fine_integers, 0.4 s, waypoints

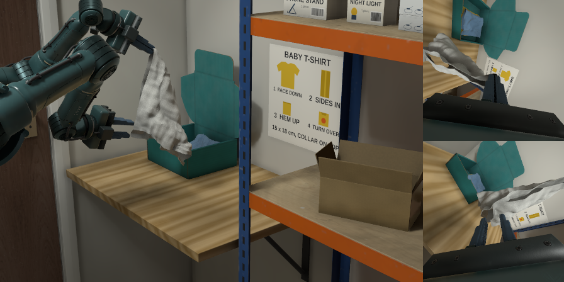R 537 109 232, 96 14 -26, 28 -22 93, 28. L 633 134 443, 83 3 -56, 56 4 83, 2. Base. Camera -267 -1405 754, 56 77 -31, 81 -59 -1
53677,10943,23231,15464,13701,13269,2761,63251,13374,44321,15936,16817,8788,154,0,0,0

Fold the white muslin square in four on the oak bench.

53944,10878,23205,15486,13677,13284,2161,63264,13355,44304,15925,16823,8782,0,-1,0,0
